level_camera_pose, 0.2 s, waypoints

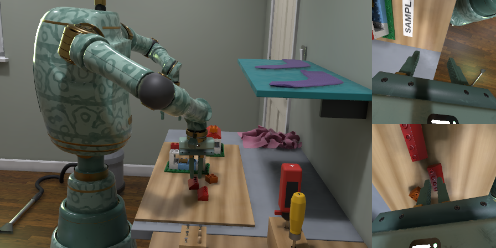R 44 500 1266, 1 100 0, -100 1 -6, 15. L -53 420 1719, 0 100 1, -100 0 8, 63. Base. Camera 551, 1 25 97, 100 -2 0
R511625567501600500400501494015 L487605680500600501400500508063 B500500500

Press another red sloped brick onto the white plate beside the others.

R511627567501600500400501494015
